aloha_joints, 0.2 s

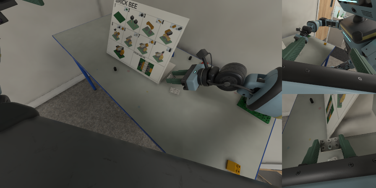R joints 112 43 -92 106 -93 27 -9, 561 -36 85, 31 77 -56, 93 -37 0, 47. L joints 65 52 16 105 -33 95 -36, 377 323 370, -13 -99 -7, -99 13 0, 110. Torso joints 314. Base. Camera 210 18 451, 52 14 -84, 26 -97 0
[1.141, 0.905, 0.279, 1.841, -0.568, 1.658, -0.629, 1.00, 1.947, 0.750, -1.601, 1.854, -1.626, 0.478, -0.160, 0.42, 0.314, 0.000, 0.000, 0.000]

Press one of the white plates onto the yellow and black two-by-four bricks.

[1.142, 0.905, 0.279, 1.841, -0.567, 1.659, -0.629, 1.00, 1.896, 0.798, -1.548, 1.774, -1.414, 0.512, -0.441, 0.33, 0.314, 0.000, 0.000, 0.000]
